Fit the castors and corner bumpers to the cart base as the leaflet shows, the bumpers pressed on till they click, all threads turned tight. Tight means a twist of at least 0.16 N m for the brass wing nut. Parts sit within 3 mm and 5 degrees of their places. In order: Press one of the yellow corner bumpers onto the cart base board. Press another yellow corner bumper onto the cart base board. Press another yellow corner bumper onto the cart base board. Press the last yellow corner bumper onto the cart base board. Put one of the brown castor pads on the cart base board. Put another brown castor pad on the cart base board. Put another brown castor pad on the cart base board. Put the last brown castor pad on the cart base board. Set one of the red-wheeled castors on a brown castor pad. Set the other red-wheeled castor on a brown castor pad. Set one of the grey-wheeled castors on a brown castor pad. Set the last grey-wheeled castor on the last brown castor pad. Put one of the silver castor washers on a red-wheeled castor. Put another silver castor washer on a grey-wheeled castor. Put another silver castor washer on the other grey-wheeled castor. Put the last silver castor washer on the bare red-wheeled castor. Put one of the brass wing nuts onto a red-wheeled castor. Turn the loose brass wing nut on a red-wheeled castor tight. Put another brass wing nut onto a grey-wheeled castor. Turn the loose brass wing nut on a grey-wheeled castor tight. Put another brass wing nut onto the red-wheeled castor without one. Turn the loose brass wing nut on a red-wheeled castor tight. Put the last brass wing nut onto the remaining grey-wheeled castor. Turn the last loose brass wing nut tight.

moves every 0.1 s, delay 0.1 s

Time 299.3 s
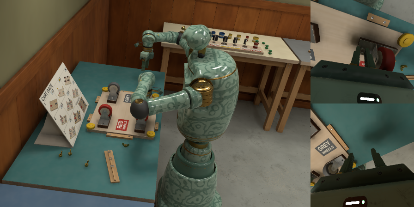C531 R508733755500600499535501593052e564690800 L509755650500600500501500400014e504703578

L499504500
L499505500
L499505500
L500504500
L500503500
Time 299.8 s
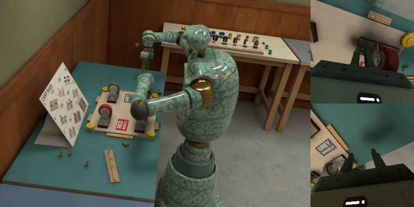C531 R508733755500600499535501593052e564690800 L508757650500600500501500400014e504705578

L501502500
hold
hold
hold
L500502500
L500504500500500500514
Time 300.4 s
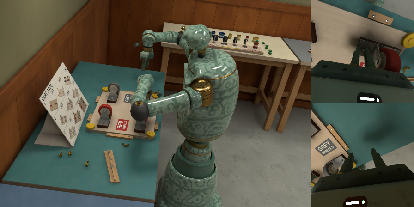C531 R508733755500600499535501593052e564690800 L508758650500600500501500400014e505706578

hold
hold
hold
hold
hold
L500485499
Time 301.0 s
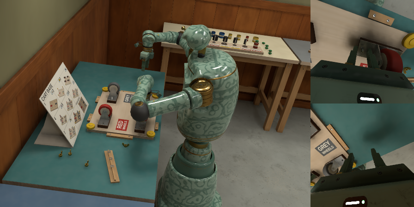C531 R508733755500600499535501593052e564690800 L508760650500600500501500400028e505706578

L500469499e496479499
L500453499e495466500
L500446498500501500500e496458499
L498452491500503500500e501462492
L495465481500507500500e506477482
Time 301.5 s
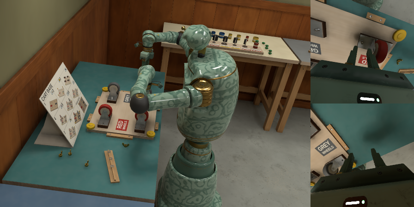C531 R508733755500600499535501593052e564690800 L508742649499600500500500400028e503693578

L489480466500513500500
L485493453499518499503
L482505444499520500500
L481514441500522500500e535526450
L481519440500522500500e539528454
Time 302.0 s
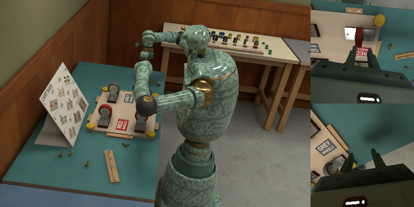C531 R508733755500600499535501593052e564690800 L501734627499600501472500404031e516693554

L481521439499522500504e541524459
L480521439499523501500
L480520439499523501500
L481521439499523500500
L481521439499522500500
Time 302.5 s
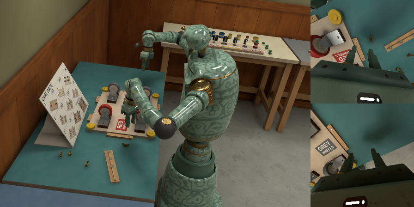C531 R508733755500600499535501593052e564690800 L493743598500600501439501421035e534701539

L480521438499522501500
L480521438499523501500
L481520440500523501500
L481520442500521501500
L484517450499518501500
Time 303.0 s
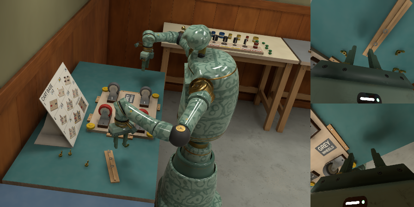C531 R508733755500600499535501593052e564690800 L483754563500600501410501456035e549703532

L488513462499514500500
L493508476499509500500
L496506486499505501500
hold
L500501498
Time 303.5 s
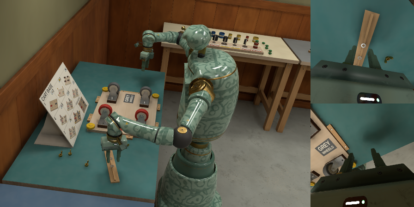C531 R508733755500600499535501593052e564690800 L478759548500600501404500473035e549704532

hold
hold
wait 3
L500509500
L500517500
L500518500
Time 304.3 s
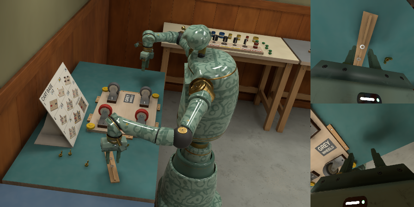C531 R508733755500600499535501593052e564690800 L478761548500600500404500473035e549705532

L500513500
L501507500500501500500
hold
hold
L500499500500500500465
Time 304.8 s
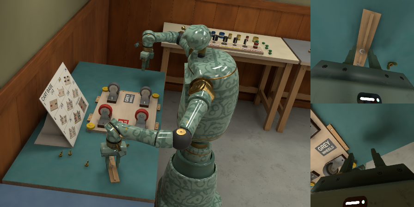C531 R508733755500600499535501593052e564690800 L478767548500600500403500474035e549707533

hold
hold
hold
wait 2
L500488501
L500476504
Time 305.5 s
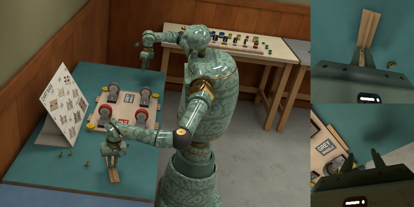C531 R508733755500600499535501593052e564690800 L478766548500600500403500474014e549706533

L499472515
L497477528
L496484544
L496491557
L498494564
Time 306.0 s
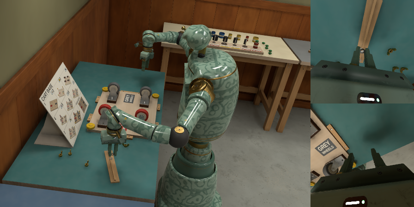C531 R508733755500600499535501593052e564690800 L477756559500600500403500474014e545706534

L500495566
L502496565
L504496564
L507496564
L509496564
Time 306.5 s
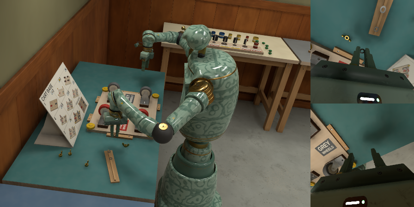C531 R508733755500600500535501593052e564690800 L476753593500600500403500474014e529709545

L512496563e471504534
L514496562e473503537
L517496562e474500539
L519496561e475497541
L522496561e477497544
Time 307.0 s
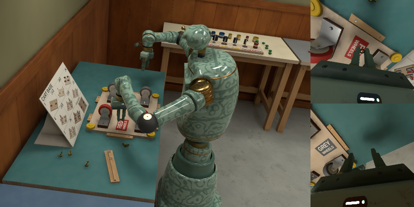C531 R508733755500600500535501593052e564689800 L481751627500600499403500474014e513710564

L523496560e481496547
L526496559e484495549
L528496558e487495550
L530496557e490495552
L531496555e494494552
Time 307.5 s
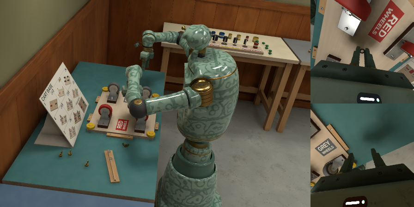C531 R508733755500600500535501593052e564690800 L493750659500600499403500474014e502707589

L534497554e499495553
L533500550e503498550
L527507539
L519513526
L509513513
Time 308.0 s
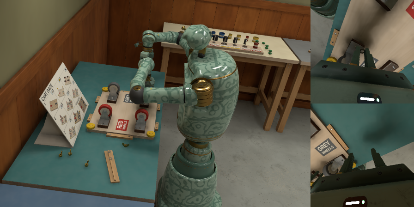C531 R508733755500600499535501593052e564690800 L508750686499600499403499474014e501705616

L503510504
L501505500
hold
hold
hold
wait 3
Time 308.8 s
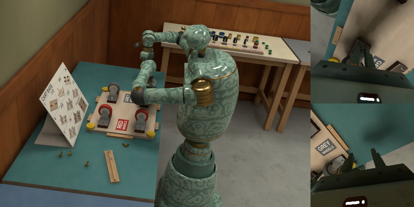C531 R508733755500600499535501593052e564690800 L510755690500600500403500474014e502709619

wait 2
L500500499
L500501498
L501504498
L501506500
L500506501
L500505502
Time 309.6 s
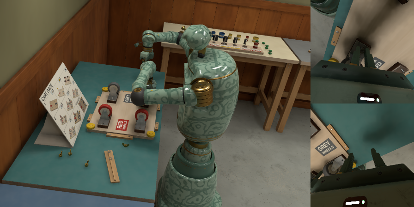C531 R508733755500600499535501593052e564690800 L510757689500600500403500474014e502710618

L500504501
L500503500
L500503499
hold
hold
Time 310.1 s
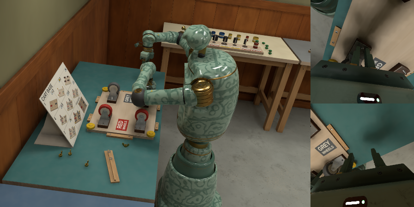C531 R508733755500600499535501593052e564690800 L510758690500600500403500474014e503711619

L500499500
L500500500
L500503500
L500506500500500500514
L500505500
hold
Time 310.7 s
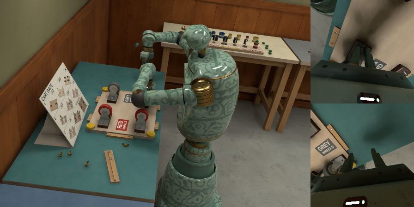C531 R508733755500600499535501593052e564690800 L510760690500600500403500474028e503713618

hold
hold
hold
L501486500e498493500
L500473498e495483500
L495470493
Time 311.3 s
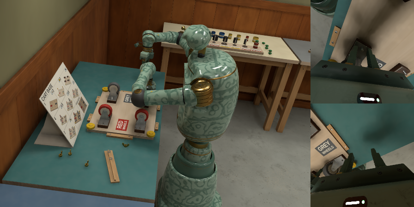C531 R508733755500600499535501593052e564690800 L510755690500600500403500474028e502710618

L488476486
L478485472
L469494459500500500503
L464501450e499507450
L463505446e503511449
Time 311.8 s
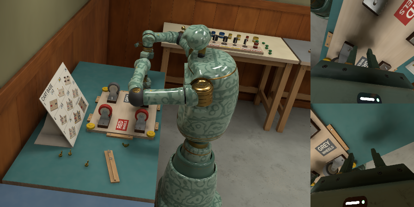C531 R508733755500600499535501593052e564690800 L500748676500600500403500474031e500704607

L466507445e507511449
L468506443e510509450
L471506441e514508451
L473507439499499500504e517507453
L476507439e520506456
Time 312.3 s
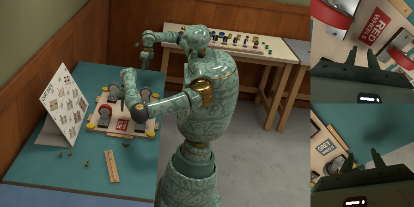C531 R508733755500600499535501593052e564690800 L483751645500600501403500474033e505710580

L479507438e522506458
L482506437e524505460
L485506437
L488506436
L491506435
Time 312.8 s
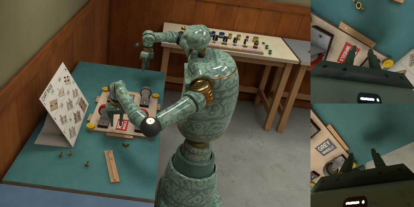C531 R508733755500600499535501593052e564690800 L474755608500600500404500473035e521713554

L494506435
L497506435
L499506435
L502506437
L503505448
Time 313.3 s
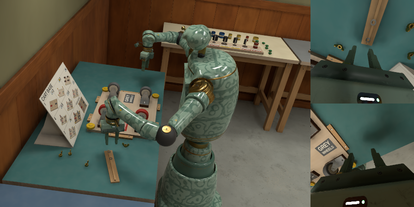C531 R508733755500600499535501593052e564690800 L473758577500600501404500473035e534711542

L503503460
L503502475
L502501486
L501500495
hold
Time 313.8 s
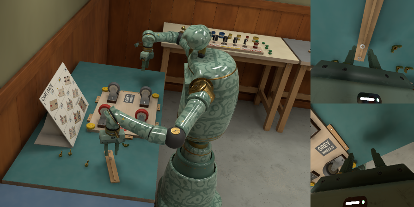C531 R508733755500600499536501593052e564690800 L475760561500600500404500473035e543708536

hold
hold
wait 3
L500509500
L501517500
L501518500e501511503
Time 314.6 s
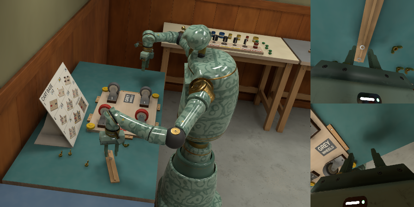C531 R508733755500600499535501593052e564690800 L475762561500600500404500473035e543709536

L500513500
L500507501
L501502500
L501500500
hold
